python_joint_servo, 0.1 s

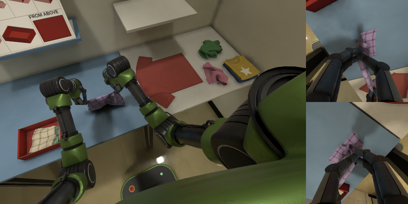R joints -17 21 97 11 -80 165, 610 -36 165, 0 0 -100, -83 -56 0, 0, tips 0 -7 145, 12 4 147, -12 3 146. L joints -5 18 103 14 -82 161, 609 146 165, 0 0 -100, 89 -45 1, 0, tips 0 7 144, 12 0 145, -12 0 145. Torso joints 653. Base. Camera 95 -27 842, 46 -21 -86, -41 -91 0
right.servo_j([-0.303, 0.370, 1.699, 0.186, -1.391, 2.880])
right.gripper.move(0.000)
right.move_thumb(0.000, -0.007, 0.145)
right.move_index(0.012, 0.004, 0.147)
right.move_middle(-0.012, 0.003, 0.146)
left.servo_j([-0.093, 0.308, 1.793, 0.241, -1.434, 2.818])
left.gripper.move(0.000)
left.move_thumb(0.000, 0.007, 0.144)
left.move_index(0.012, 0.000, 0.145)
left.move_middle(-0.012, 0.000, 0.145)
torso.move(0.653)
base.move(0.000, 0.000, 0.000)

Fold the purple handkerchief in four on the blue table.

right.servo_j([-0.310, 0.336, 1.730, 0.181, -1.390, 2.887])
right.move_thumb(0.000, 0.020, 0.129)
right.move_index(0.012, -0.016, 0.135)
right.move_middle(-0.012, -0.016, 0.135)
left.servo_j([-0.096, 0.274, 1.821, 0.238, -1.432, 2.820])
left.move_thumb(0.000, -0.017, 0.131)
left.move_index(0.012, 0.016, 0.136)
left.move_middle(-0.012, 0.017, 0.136)
